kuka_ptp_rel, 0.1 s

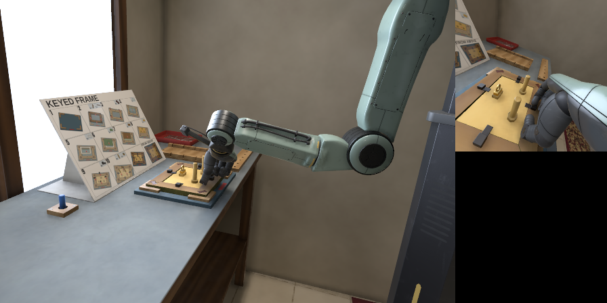R joints -56 1 101 -43 -93 104, 455 294 21, 27 15 -95, 66 -74 8, 13, tips 22 34 129, 23 79 129, 8 52 89, -13 48 79. Torso joints 703. Base. Camera -340 678 374, 84 -47 -28, -47 -88 7

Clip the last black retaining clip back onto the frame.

PTP_REL {A1 0.09, A2 0.04, A3 0.63, A4 0.02, A5 -0.42, A6 -0.50}
GRIP(13.4)
